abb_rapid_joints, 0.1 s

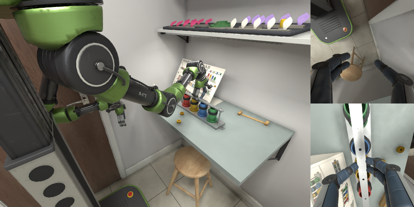R joints -22 43 62 -13 -69 -157, 724 16 982, -3 2 -100, -100 0 3, 14, tips 0 -16 145, 12 14 146, -12 14 146. L joints -8 -39 133 -41 -77 -104, 271 270 860, 10 3 -99, 46 89 7, 56, tips 0 37 145, 12 -36 147, -12 -37 147. Torso joints 665. Base. Camera 51 -568 1484, 43 74 -52, 84 -54 -8
T_ROB_R: MoveAbsJ [-21.7,42.7,62.1,-13.3,-68.8,-156.8], vmax, fine, tool0;
T_ROB_R: g_MoveTo 13.6;
T_ROB_R: Set_thumb [0.0,-16.4,144.7];
T_ROB_R: Set_index [11.5,14.3,145.7];
T_ROB_R: Set_middle [-11.5,14.3,146.4];
T_ROB_L: MoveAbsJ [-8.4,-39.0,132.9,-41.1,-76.8,-103.8], vmax, fine, tool0;
T_ROB_L: g_MoveTo 56.4;
T_ROB_L: Set_thumb [0.0,37.2,145.0];
T_ROB_L: Set_index [11.5,-36.1,146.6];
T_ROB_L: Set_middle [-11.5,-36.6,146.6];
Set_torso [665.0];
Set_base [0.0,0.0,0.0];

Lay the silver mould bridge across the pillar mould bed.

T_ROB_R: MoveAbsJ [-21.6,42.6,61.6,-13.2,-68.2,-156.8], vmax, fine, tool0;
T_ROB_R: g_MoveTo 0.0;
T_ROB_R: Set_thumb [0.0,6.1,134.5];
T_ROB_R: Set_index [11.5,-7.2,135.2];
T_ROB_R: Set_middle [-11.5,-6.9,136.3];
T_ROB_L: MoveAbsJ [-8.4,-38.9,132.9,-41.1,-76.8,-103.9], vmax, fine, tool0;
T_ROB_L: g_MoveTo 56.6;
T_ROB_L: Set_thumb [0.0,37.4,145.1];
T_ROB_L: Set_index [11.5,-36.4,146.6];
T_ROB_L: Set_middle [-11.5,-36.1,146.6];
Set_base [-0.2,0.0,0.0];
